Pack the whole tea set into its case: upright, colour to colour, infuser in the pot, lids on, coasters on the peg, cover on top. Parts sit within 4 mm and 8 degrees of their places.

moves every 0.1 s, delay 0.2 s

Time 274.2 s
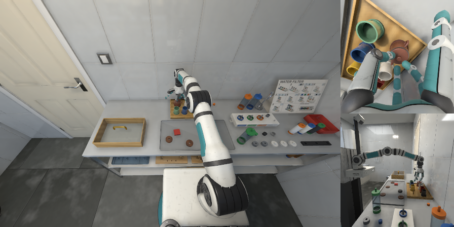C550 R518679441500600500537500593029t500477647i605466636m513518647r486518646l397467638e532594343

R499496462500508501500t500489500m508511500r493510500l494498495
R498497457500509500500t500491500
R498499452500511500500t500494500
R498500449500512500500
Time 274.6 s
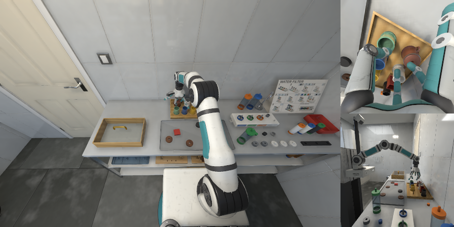C550 R517678427500600500547500588055t500465647i612464630m521529646r479528646l389464631e532576335

R499502447499512500500r499501500
R498504446499512500500
R498506446499512500500
R498508446499512500500
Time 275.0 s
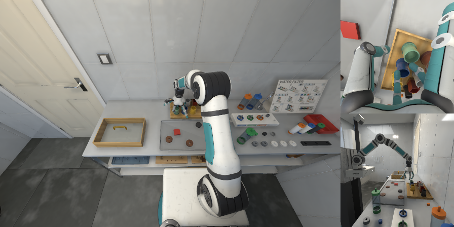C550 R515679405500600501562499578063t500461647i613464629m523532646r477532646l389464631e531559323

R498511447499512500500
R498515449500511500500
R499519454500510500500
R499522460499509500500
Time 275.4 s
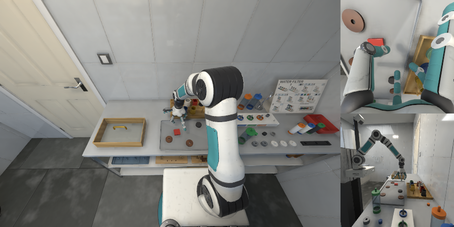C550 R514683382500600501575500566063t500460647i613464629m523532646r477532646l389464631e531550312

R500520473499506500500
R500516486500503500500
R500510494
R501506497
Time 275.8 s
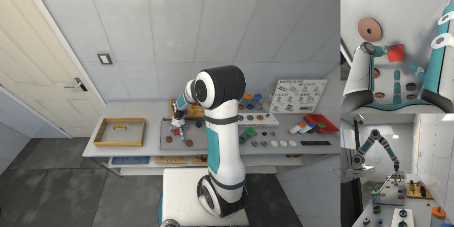C550 R513692368500600500582499557063t500460647i613464629m523532646r477532646l389464631e529547309

R501502499500500501500
hold
hold
hold
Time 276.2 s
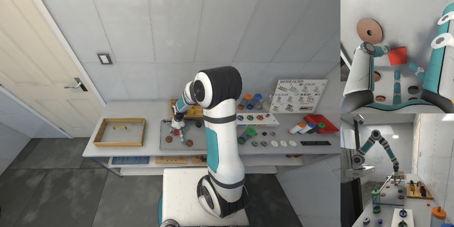C550 R513695367500600500583500556063t500460647i613464629m523532646r477532646l389464631e529549311

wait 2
R500504501
R499510501
R500512500
R501510499
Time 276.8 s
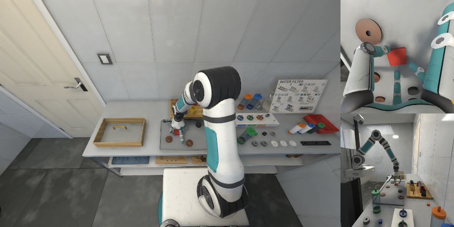C550 R512696368500600500583500556063t500460647i613464629m523532646r477532646l389464631e529549311

R501507499
R501505499
R501502499
hold
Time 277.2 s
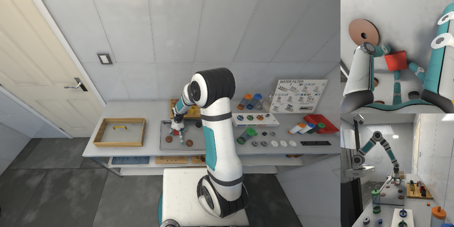C550 R512700368500600500583500556063t500460647i613464629m523532646r477532646l389464631e528552314

Rt500502500m499499500r501499500
Rt500505500m497496500r503496500
Rt500509500m495493500r505493500
Rt500505500m494492500r503496500
Rt500505500m497496500r503496500
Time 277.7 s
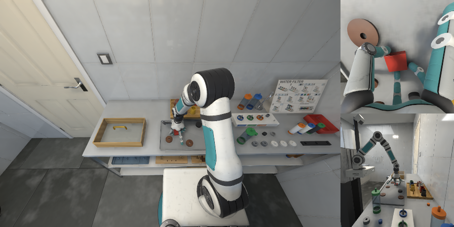C550 R512701368500600500583500556058t500463647i613464629m522531646r478530646l389464631e528552315

Rt500502500m500500499r501499500
Rt500510496i498500501m497495498r505493497l500500499
Rt500518491i496501504m492489494r510486493l503501503
Rt500520490i494502505m490486493r511484491l506502505
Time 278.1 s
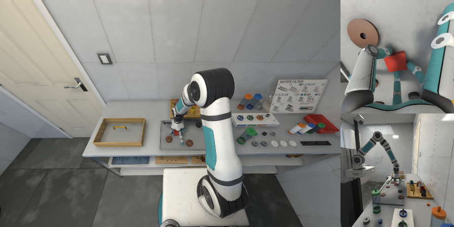C550 R512701368500600500583500556050t500467647i613464629m519527646r480528647l389464631e528552315

Rt500518492i494502505m490489494r511484492l506502505
Ri494502505r512483491l506502505
Rt500518492i494502505l506502505
R501497500i494502504m490490495
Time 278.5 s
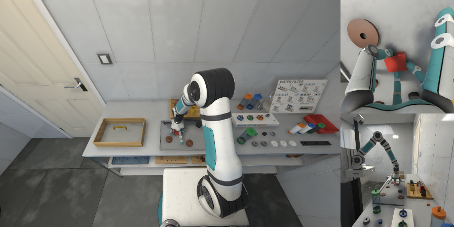C550 R512701368500600500583500556046t500470645i606465635m518524645r481527646l395466636e528552315

R503488503i494502504r511483492l503501502
R506478508500501500500i495502504m490491495
R512471519t500517492i493502504
R519469530500502500500i495502503m490492495l502501501
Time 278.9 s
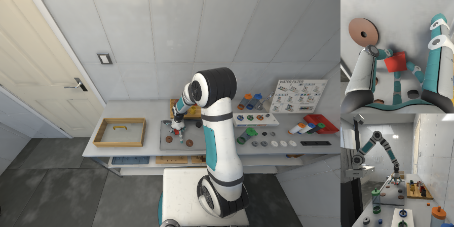C550 R513698369500600500583500556046t500470646i599468640m518524645r480527646l400468640e528551314

R524473538t500516493i499500500l503501502
R526478542500502500500i498500501l503501502
R527483544500502500500i497501501l503501502
R528486544500502500500m491492495
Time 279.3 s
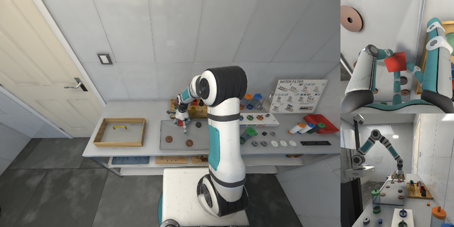C550 R521686383500600500584500554046t500470646i595469642m517524645r480527647l402468641e533549313

R529489545500502499500
R529491546501503499500i497501501r512484492
R528493546501503500500
R528495545
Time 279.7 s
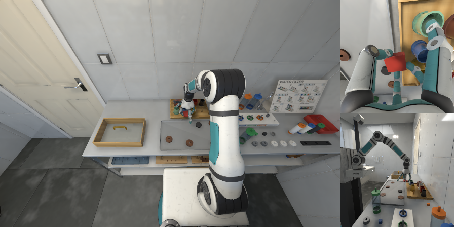C550 R533680402500600499586500551046t500470646i591470644m517524645r480527647l405469643e538555320

R529497545500502500500m490493496
R528499545501503500500
R527500544
R525500541501502500500
